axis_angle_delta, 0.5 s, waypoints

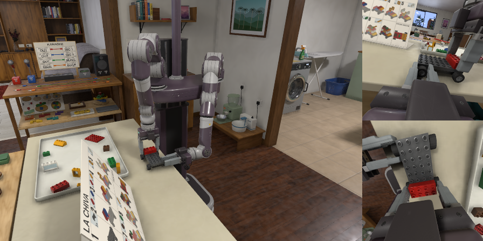R 227 -302 48, 0 0 -100, -3 -100 0, 73. L 325 -258 22, -2 -100 1, -100 2 -1, 27. Base. Camera 1192 -638 662, -80 43 -41, 47 88 1

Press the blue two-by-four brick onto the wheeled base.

right position: -0.5 -1.7 3.0; rotation: 0.04 0.03 -1.00 2.0
left position: 0.1 -0.1 -0.1; rotation: 0.76 -0.26 0.60 0.3; gripper: 0.0
base: 0.0 0.0 0.0
